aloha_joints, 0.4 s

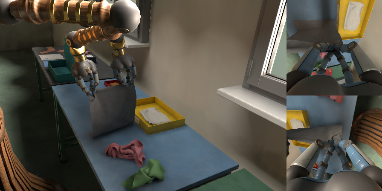R joints 43 93 -121 147 51 -76 -24, 423 -143 301, 24 0 -97, -70 69 -17, 8, tips 0 -13 181, 9 -1 179, 0 15 179, -11 3 180. L joints 7 78 -94 98 62 -88 -42, 633 -157 323, 27 0 -96, 67 72 19, 8, tips 0 15 176, 14 1 177, -1 -13 176, -12 -1 176. Torso joints 546. Base. Camera 84 -1303 808, 46 79 -40, 88 -47 6
[0.130, 1.361, -1.649, 1.705, 1.077, -1.532, -0.733, 0.04, 0.000, 0.015, 0.176, 0.014, 0.001, 0.177, -0.001, -0.013, 0.176, -0.012, -0.001, 0.176, 0.748, 1.625, -2.109, 2.570, 0.893, -1.326, -0.427, 0.04, 0.000, -0.013, 0.181, 0.009, -0.001, 0.179, 0.000, 0.015, 0.179, -0.011, 0.003, 0.180, 0.546, 0.000, 0.000, 0.000]

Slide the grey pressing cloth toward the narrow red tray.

[0.126, 1.363, -1.647, 1.703, 1.077, -1.534, -0.733, 0.00, 0.000, 0.012, 0.175, 0.007, 0.000, 0.173, 0.000, -0.007, 0.173, -0.007, 0.000, 0.173, 0.745, 1.624, -2.109, 2.570, 0.893, -1.328, -0.426, 0.00, 0.000, -0.001, 0.174, -0.002, 0.000, 0.172, 0.000, 0.002, 0.172, 0.003, 0.000, 0.172, 0.546, 0.000, 0.000, 0.000]
